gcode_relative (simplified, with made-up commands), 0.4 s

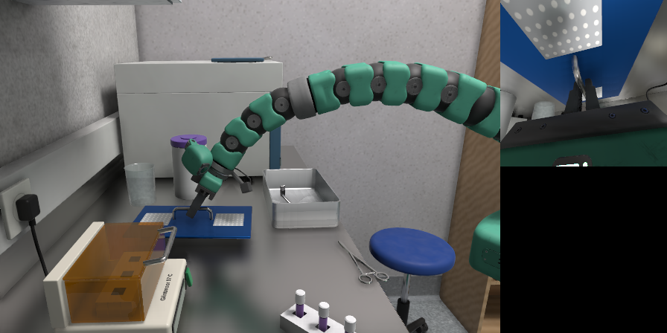R 545 666 58, 27 45 -85, -85 52 0, 8. Camera -286 979 438, 83 -48 -29, -50 -86 -1

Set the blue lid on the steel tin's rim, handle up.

G91 G1 X-2.4 Y-40.0 Z62.3 A0.1 B-0.2 C-9.7 S0.0
